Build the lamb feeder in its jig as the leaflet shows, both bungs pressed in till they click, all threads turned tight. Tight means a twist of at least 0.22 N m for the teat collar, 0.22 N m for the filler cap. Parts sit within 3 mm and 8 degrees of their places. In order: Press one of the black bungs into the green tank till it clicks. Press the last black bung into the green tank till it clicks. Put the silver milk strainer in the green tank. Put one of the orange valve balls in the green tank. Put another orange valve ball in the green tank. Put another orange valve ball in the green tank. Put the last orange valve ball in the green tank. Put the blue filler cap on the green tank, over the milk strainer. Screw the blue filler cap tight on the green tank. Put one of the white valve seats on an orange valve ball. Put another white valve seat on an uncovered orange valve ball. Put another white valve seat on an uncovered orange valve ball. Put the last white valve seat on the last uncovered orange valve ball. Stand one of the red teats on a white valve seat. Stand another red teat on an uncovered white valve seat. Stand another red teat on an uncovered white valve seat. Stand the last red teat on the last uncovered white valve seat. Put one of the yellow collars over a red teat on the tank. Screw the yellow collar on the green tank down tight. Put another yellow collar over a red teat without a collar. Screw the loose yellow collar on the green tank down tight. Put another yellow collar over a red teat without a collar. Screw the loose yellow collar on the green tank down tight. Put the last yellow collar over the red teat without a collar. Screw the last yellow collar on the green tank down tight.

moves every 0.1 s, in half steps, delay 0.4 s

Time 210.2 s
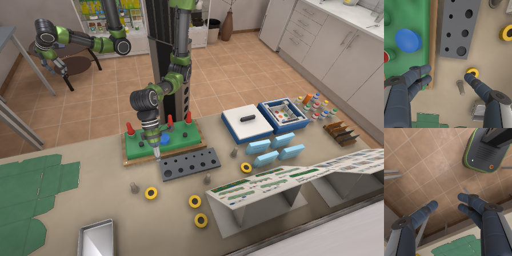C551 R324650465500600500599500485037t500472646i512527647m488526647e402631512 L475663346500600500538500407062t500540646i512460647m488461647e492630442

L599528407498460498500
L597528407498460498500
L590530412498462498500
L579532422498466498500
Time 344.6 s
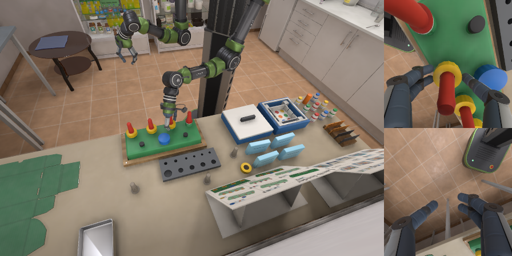C551 R412650501500600500599500485037t500472646i512527647m488526647e490631548 L481678402499600501497501400052t500535645i512465647m488466646e552622468

L504496501500366498500t500496500i500504500m500504500
L506496501499406496500t500495500i500505500m500505500
Lt500495500i500505500
L505496503502484498500t500499500i500501500m500501500
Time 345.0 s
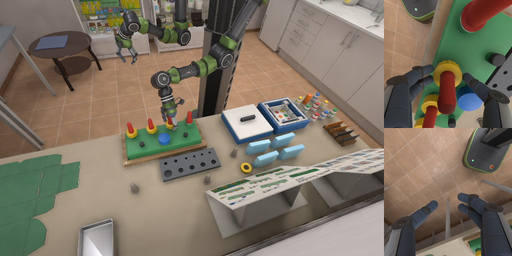C551 R412650501500600500599500485037t500472646i512527647m488526647e490631548 L481678402498600500570501429054t500536646i512465647m488465646e540614461

L502496502502504500500t500493498i500505499m500504499
L502498502502544502500t500487496i500510498m500509498
L502500500500586502500t500483495i500513497m500513497
L500498500500618502500i500513497
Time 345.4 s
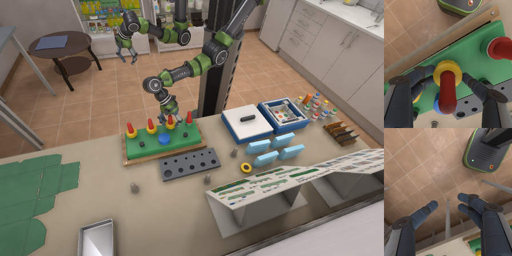C551 R412650501500600500599500485037t500472646i512527647m488526647e490631548 L481678402500600499596499472047t500533646i512468647m488469646e535609456

L500498502498634500500t500483496i500515497m500514497
L502498502498638500500
L502498500498638500500
L502498500498638500500i500514497m500513497
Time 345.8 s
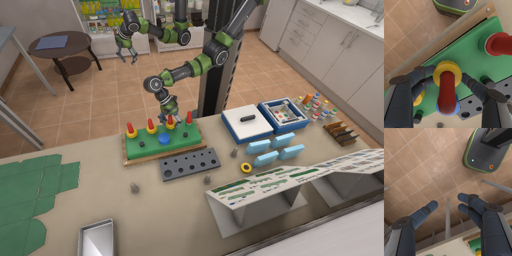C551 R412650501500600500599500485037t500472646i512527647m488526647e490631548 L481678401499600500585501447044t500530645i512469646m488470646e539613460

L502498500498638500500
L502498502498638502500t500484496i500513497m500512497
L502498500498632502500t500488497i500510498m500509498
L502498500499596504500t500496499i500503499m500503499
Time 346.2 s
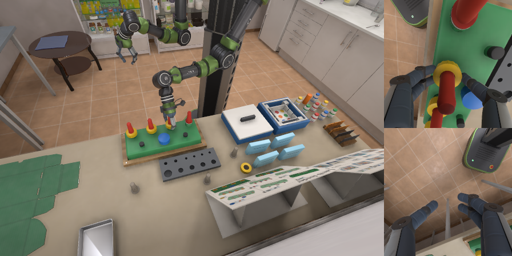C551 R412650501500600500599500485037t500472646i512527647m488526647e490631548 L481678402500600501523501403043t500531645i512470647m488471646e550621467

L502498498499556504500t500501500i500499500m500499500
Lt500502500i500498500m500498500
L502498500500500502500t500503500i500497500m500497500
L504498501500458500500t500503500
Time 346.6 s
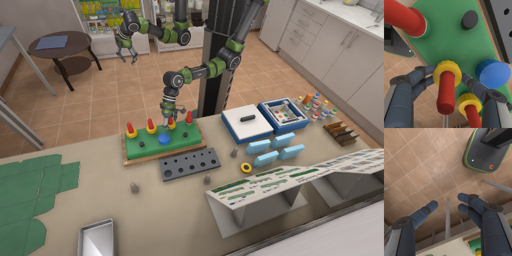C551 R412650501500600500599500485037t500472646i512527647m488526647e490631548 L481678402501600501449501414044t500531645i512469647m488470646e558624470

L504498501500414500500
L504498501500380500500m500499500
L502498500498364500500t500501500
L502498500498360500500
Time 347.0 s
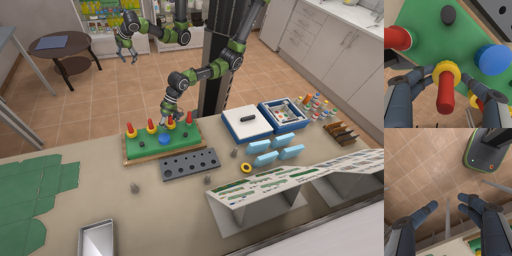C551 R412650501500600500599500485037t500472646i512527647m488526647e490631548 L481678401500600500438500422050t500533645i512466647m488467646e559625470

L502498500498358498500t500501501
L502498500498358498500
L502496500500358498500
L502496502500358498500
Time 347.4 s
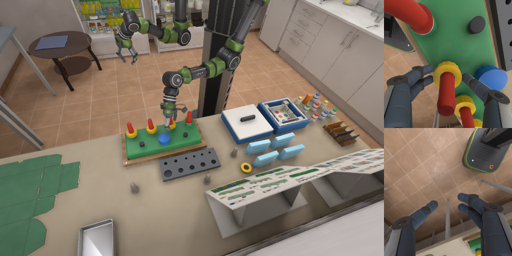C551 R412650501500600500599500485037t500472646i512527647m488526647e490631548 L481678402499600501497501400052t500535645i512465647m488466646e552622468

L504496501502366498500t500496500i500504500m500504500
L506496501502406498500t500495500i500505500m500505500
L506496501t500495500i500505500
Lt500498499i500501499m500501500
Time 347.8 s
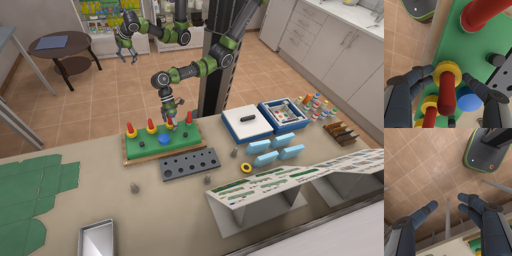C551 R412650501500600500599500485037t500472646i512527647m488526647e490631548 L481678402499600500570501429053t500536646i512465647m488466646e540614461

Lt500493498i500505499m500504499
L502498502500500500500t500486496i500511498m500510498
Lt500483495i500514497m500513497
hold
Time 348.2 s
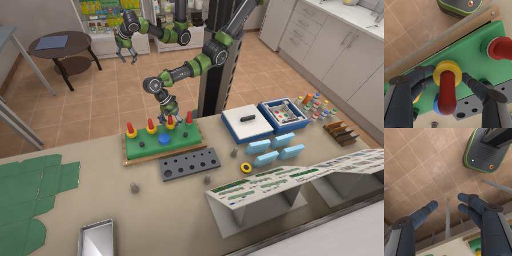C551 R412650500500600500599500485037t500472646i512527647m488526647e490631548 L481678401500600500596500472047t500532646i512468647m488469646e535609456

Lt500483496i500515497m500513497
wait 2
L500498502500544500500i500514497
L500498502500588500500
L502498502500622500500
L502498502498634500500
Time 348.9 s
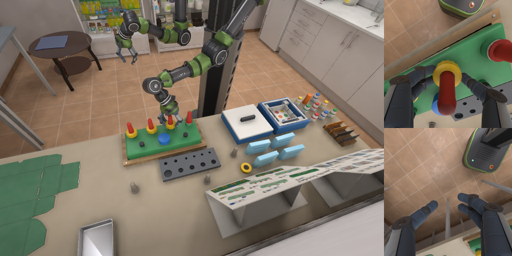C551 R412650501500600500599500485037t500472646i512527647m488526647e490631548 L481678402500600500596500472044t500530645i512469646m488470646e535609456

L504498501498638500500t500485496i500513497m500512497
L504498501498640500500
L504498499498640500500
L504498499498638500500
